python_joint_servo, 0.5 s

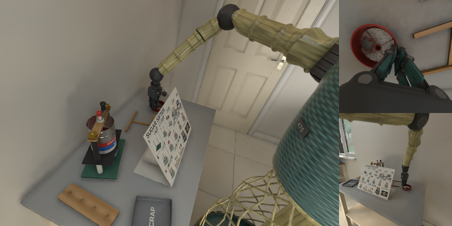R joints 101 48 32 84 -72 -42 53, 749 -490 41, 0 0 -100, 48 88 0, 7. Torso joints 799. Base. Camera 488 408 720, 12 -78 -61, -96 -26 14
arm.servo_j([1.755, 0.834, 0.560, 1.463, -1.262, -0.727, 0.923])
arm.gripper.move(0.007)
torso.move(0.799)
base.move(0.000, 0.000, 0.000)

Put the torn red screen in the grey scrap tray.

arm.servo_j([1.891, 0.878, 0.541, 1.557, -1.278, -0.805, 0.921])
arm.gripper.move(0.000)
torso.move(0.797)
